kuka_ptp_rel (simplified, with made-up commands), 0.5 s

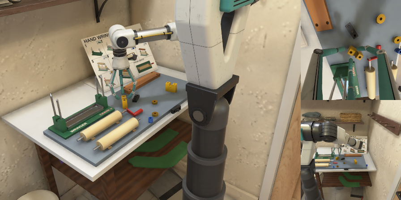R joints 48 39 -69 99 58 -87 -86, 551 -195 68, 0 0 -100, -77 64 0, 45, tips 0 -29 199, 25 14 200, -25 14 199. Torso joints 508. Base. Camera -306 624 706, 56 -67 -49, -77 -63 -3

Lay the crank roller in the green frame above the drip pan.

PTP_REL {A1 5.44, A2 -2.49, A3 0.76, A4 6.85, A5 6.60, A6 -9.16, A7 -2.66}
GRIP(72.1)
SET_thumb({thumb_x 0.0, thumb_y -8.1, thumb_z 0.1})
SET_index({index_x 7.3, index_y 4.5, index_z 0.1})
SET_middle({middle_x -7.6, middle_y 4.5, middle_z 0.1})
